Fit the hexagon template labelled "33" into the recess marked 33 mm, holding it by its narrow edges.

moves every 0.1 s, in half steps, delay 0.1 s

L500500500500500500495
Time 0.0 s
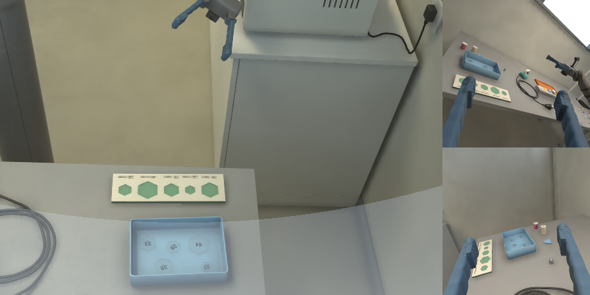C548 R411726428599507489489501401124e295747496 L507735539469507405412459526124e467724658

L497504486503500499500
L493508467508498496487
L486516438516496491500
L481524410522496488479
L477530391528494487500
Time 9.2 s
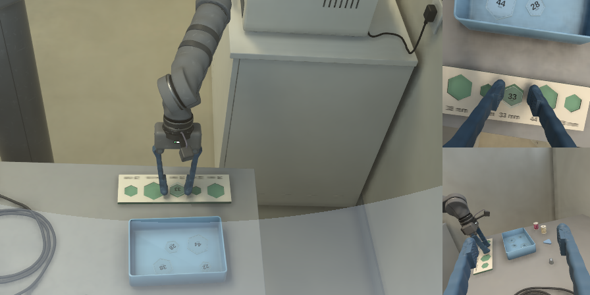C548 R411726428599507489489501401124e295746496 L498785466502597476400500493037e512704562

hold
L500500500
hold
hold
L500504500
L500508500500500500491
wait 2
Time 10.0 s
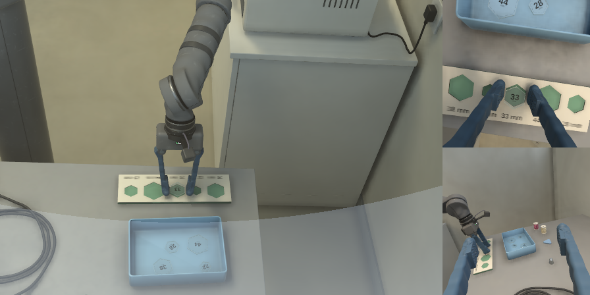C548 R411726428599507489489501401124e295746496 L499786466502597476400500493037e512705562

hold
hold
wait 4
L500502500
L499502497
L501502496
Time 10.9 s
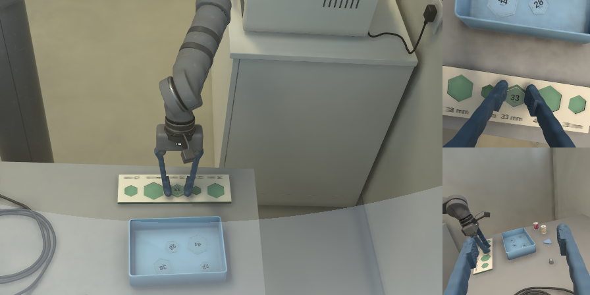C548 R411726428599507489489501401124e295746496 L499787466502597476400500493028e512705562

L500502493
hold
hold
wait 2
L499502497
L501502496
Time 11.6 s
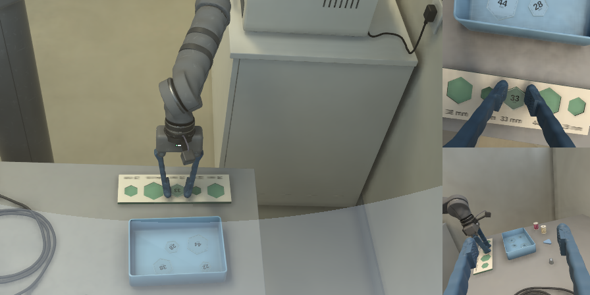C548 R411726428599507489489501401124e295746496 L499787465502597476400500493028e512705561

hold
hold
hold
L500500500500500500508
hold
hold
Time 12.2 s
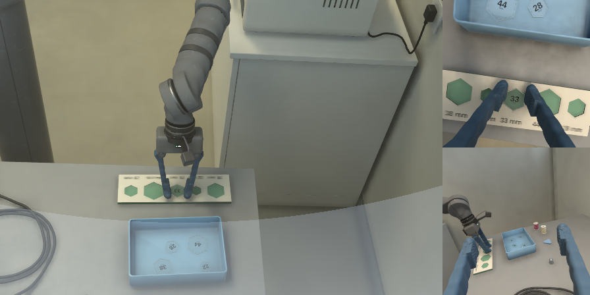C548 R411726428599507489489501401124e295746496 L499787465502597476400500493028e512705561

hold
hold
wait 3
L500482500500500500504
L499462504498500499517
L493440522494500491500
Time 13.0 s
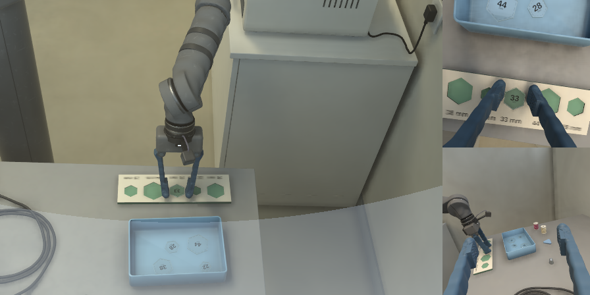C548 R411726428599507489489501401124e295746496 L499785465502597476400500493036e512705561

L481432543488498485528
L475434558485496480500
L473442561483496479506
L476454556485498480500
L480464547488498482500
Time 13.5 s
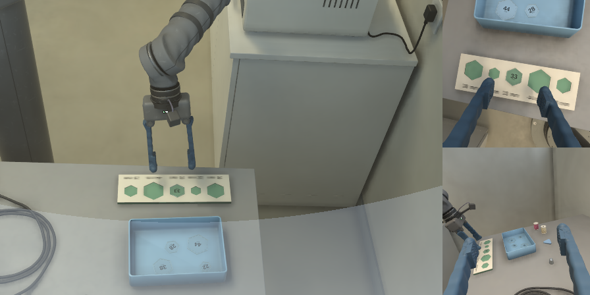C548 R411726428599507489489501401124e295746496 L495772475514593467401512491070e517699571

L487478530
hold
hold
L500500500500500500500
hold
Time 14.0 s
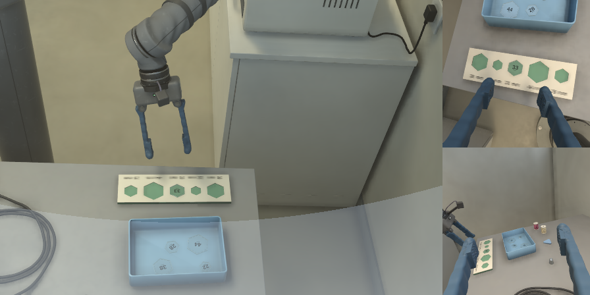C548 R411726428599507489489501401124e295746496 L492768480520591463402518490070e519697577

hold
hold
hold
hold
hold
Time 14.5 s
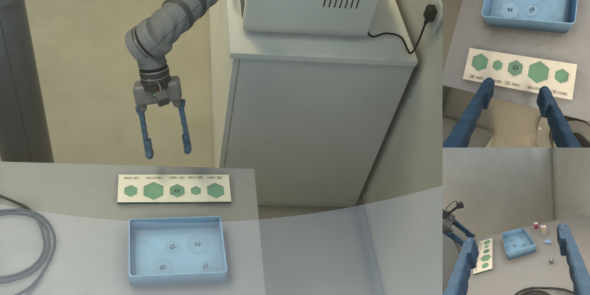C548 R411726428599507489489501401124e295746496 L492768480520590463402518490070e519697577

hold
hold
hold
hold
hold
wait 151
done
